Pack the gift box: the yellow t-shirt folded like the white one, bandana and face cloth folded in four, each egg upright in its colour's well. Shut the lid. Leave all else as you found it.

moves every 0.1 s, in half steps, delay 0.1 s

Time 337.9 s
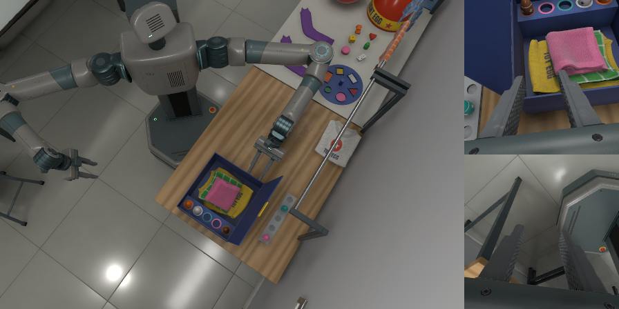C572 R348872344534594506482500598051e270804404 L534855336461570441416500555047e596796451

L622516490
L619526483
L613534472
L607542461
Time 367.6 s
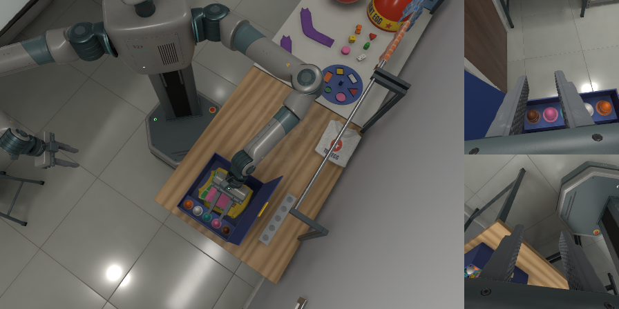C572 R348821344534594506482500598051e270756405 L489815286461571441416500555038e567739388

R502454502e501456494 L501454504e497458496
R501454504e501456496 L501454504e497456496
R501454504e501454496 L501454504e497456496
R501452504e501452496 L501452504e497456496
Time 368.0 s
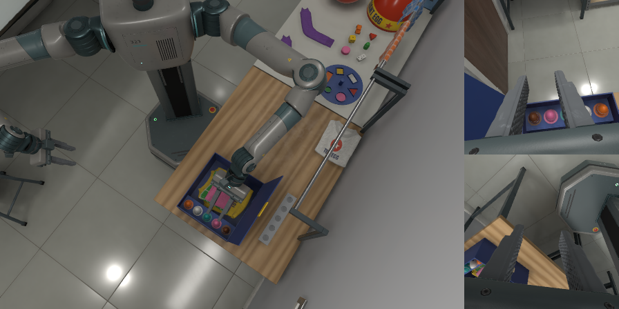C572 R348814344534594506482500598051e270748405 L489807286461571441416500555038e567731388

R502454502e503452493 L501454504e497456496
R502460502e503454493 L503460504e497460494
R502470502e503462493 L503472504e497470494
L502484502
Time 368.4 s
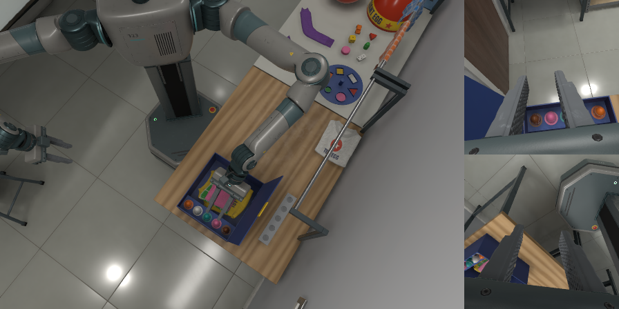C572 R348806344534594506482500598051e270740405 L489799286461571441416500555038e567723388

hold
hold
L501496504
hold
hold
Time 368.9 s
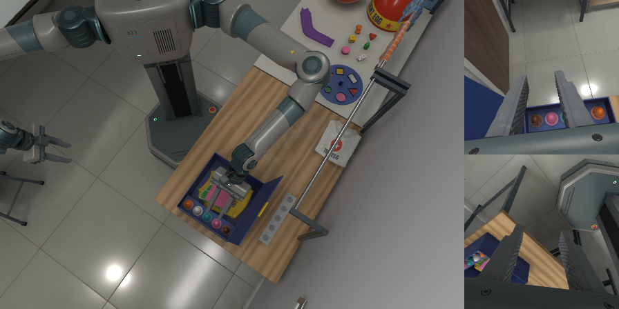C572 R348805344534594506482500598051e270737405 L489798286461571441416500555038e567721387

L515490514498500502500
L531480525497500505500
R503496504 L556468541495500507500
L575458554494500509500
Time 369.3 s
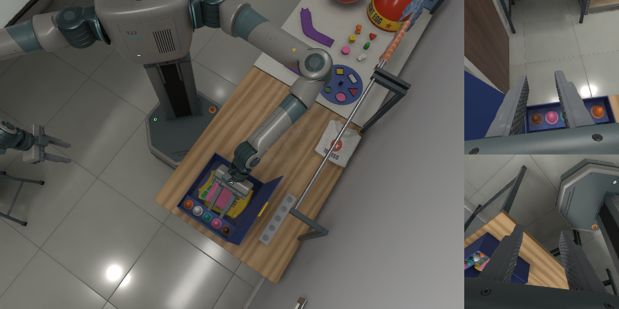C572 R348805344534594506482500598051e270737405 L492796288460570440416499555038e569721390

L588456557494500511500e565496592
L592456559494500513497e562504595
L595464554494500513500e558512597
L598470547495500515500
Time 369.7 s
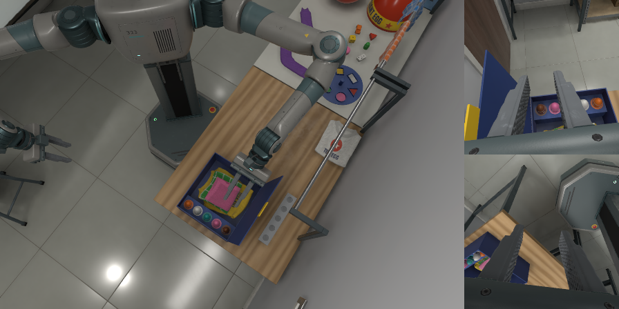C572 R348804344534594506482500598051e270737405 L507789297456565438416496555035e581721405

L601480541495500515500
L606486536495498517500
L610490527495498517500
L609492517497498517497
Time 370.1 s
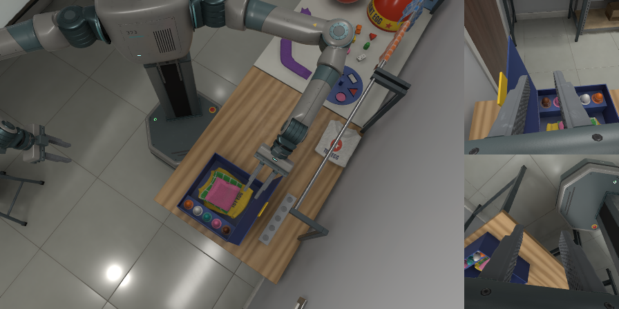C572 R348805344534594506482500598051e270737405 L524786303451558436417490554035e590727422

L593500498497500515500
L574508481498500513500
L546516471e495526481
L526520473499498504500e493514475
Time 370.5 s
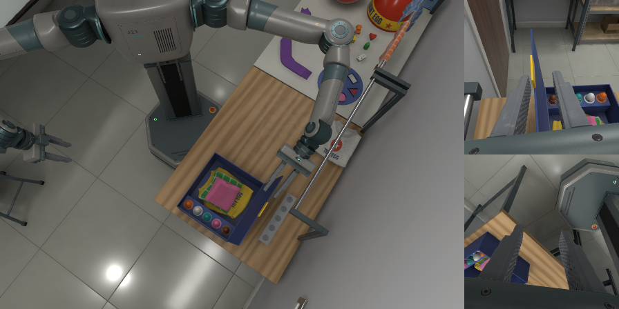C572 R349804344533594506482500598051e270737404 L540786303446553435418483554032e593737430

Re501500496 L509514484e495508481
hold
R499496504 L500498502
L501498504500500500500
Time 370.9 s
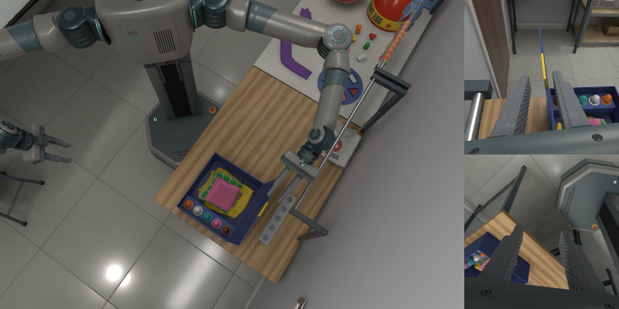C572 R348804344534594506482500598051e270737404 L542789299445552434418482554032e592739427

hold
hold
L488508488500500500496
L476516478
